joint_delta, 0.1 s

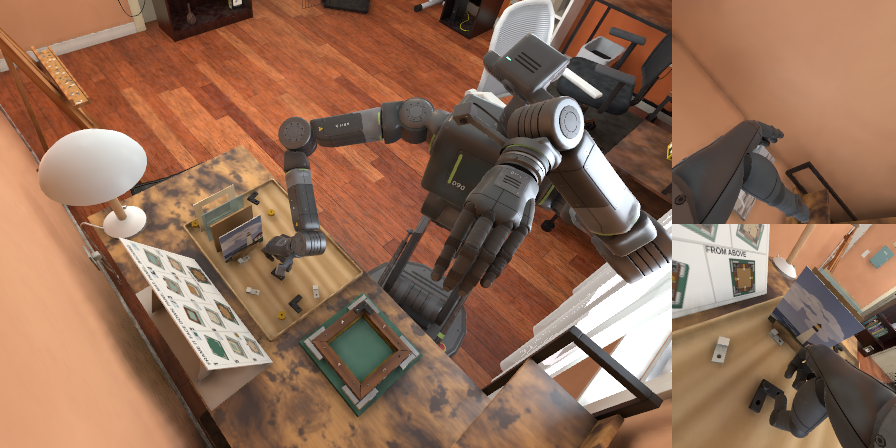R joints 64 57 -94 100 46 -95 142, 407 -400 30, 1 1 -100, -1 -100 -1, 14, tips 17 27 106, 17 67 108, 6 44 74, -10 40 66, -21 39 60. L joints 124 13 -66 72 49 -88 51, 569 38 710, 59 0 -81, -81 0 -59, 96, tips 15 12 123, 21 -106 124, 4 -106 125, -13 -107 122, -28 -104 102. Torso joints 321. Base. Camera 893 35 1145, -53 -27 -81, -56 82 8

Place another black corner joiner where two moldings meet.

R480485496477487518507501t500500500m500500500r500500500l500500500 B500500500
